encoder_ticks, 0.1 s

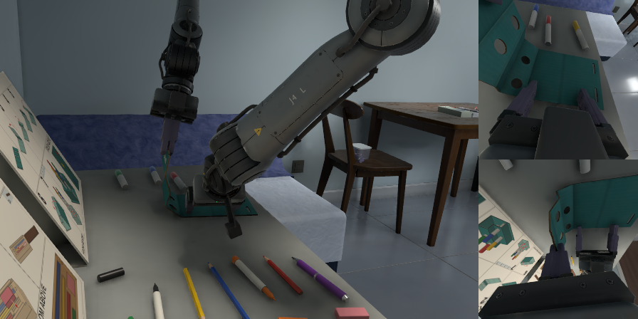R joints -18 56 -58 112 2 -25 -3, 174 -173 129, 31 43 -85, -94 27 -20, 2. L joints -1 10 -59 58 -39 -5 -26, 103 -94 21, -22 -75 -62, -96 28 0, 82. Torso joints 661. Base. Camera 483 683 362, -48 -84 -26, -88 48 6
1843,2688,1385,3325,2073,1768,2012,2,2040,2167,1378,2708,1609,1995,1749,82,661,0,0,2048

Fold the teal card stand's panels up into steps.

1754,2650,1338,3319,2315,1820,1799,0,2039,2164,1374,2695,1623,1990,1741,82,660,0,0,2048
